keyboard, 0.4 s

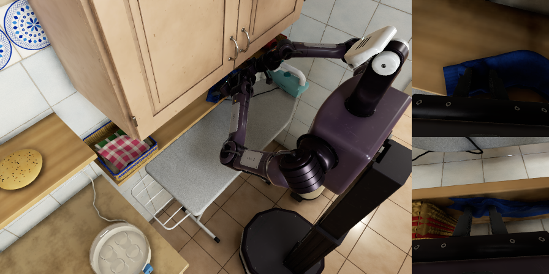R 169 991 1115, -52 71 47, -68 -1 -73, 28. L 34 990 982, -58 72 38, 54 0 84, 29. Base. Camera 2140, -1 81 58, 100 2 0

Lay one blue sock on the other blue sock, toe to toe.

R> d3 w4 z11 L> a2 s4 z10
